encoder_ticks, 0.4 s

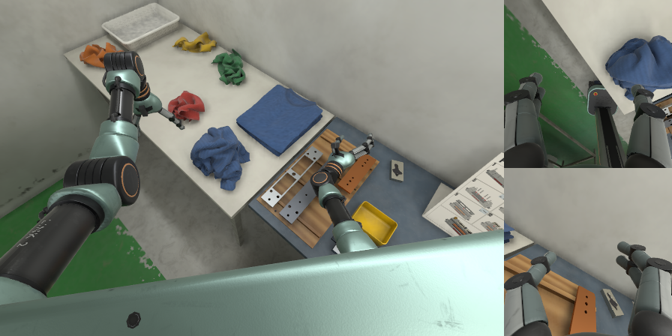R joints 4 6 63 72 50 -4, 565 -456 154, 69 -73 4, -60 -53 60, 91, tips 0 -57 146, 12 51 147, -12 51 147. L joints 51 0 48 0 -99 90, 657 237 218, 0 0 -100, 0 -100 0, 126, tips 0 75 145, 12 -74 147, -12 -74 147. Torso joints 863. Base. Camera 121 -10 807, 50 -7 -87, -14 -99 0
2095,2111,2766,2863,2612,2001,91,0,-57,146,12,51,147,-12,51,147,2627,2048,2598,2048,919,3072,126,0,75,145,12,-74,147,-12,-74,147,863,0,0,2048

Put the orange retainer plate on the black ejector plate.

2082,2208,2749,2761,2358,1860,72,0,-44,146,12,43,147,-12,43,147,2627,2048,2598,2047,919,3072,126,0,75,145,12,-74,147,-12,-74,147,863,0,0,2048
